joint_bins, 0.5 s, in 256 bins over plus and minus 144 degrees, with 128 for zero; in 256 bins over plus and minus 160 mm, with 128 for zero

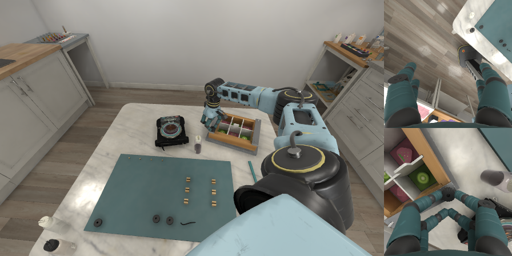R joints 54 73 -66 75 -97 77 97, 461 -512 93, 0 0 -100, 10 100 0, 19, tips 19 -17 130, 19 18 131, -19 5 127, -19 -5 127. L joints 169 69 -135 103 121 -115 109, 359 370 475, 0 0 -100, -19 -98 0, 112, tips 19 66 131, 19 -66 131, -19 -66 131, -19 66 131. Torso joints 811. Base. Head -43 46. Camera 113 -56 653, 51 -48 -72, -68 -73 0

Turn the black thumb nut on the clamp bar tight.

126 130 130 128 129 128 170 9 128 128 128 128 129 128 128 128 128 128 127 128 128 128 128 128 128 128 128 255 128 128 128 128 128 128 128 128 128 128 128 128 128 128 128 128 128 128
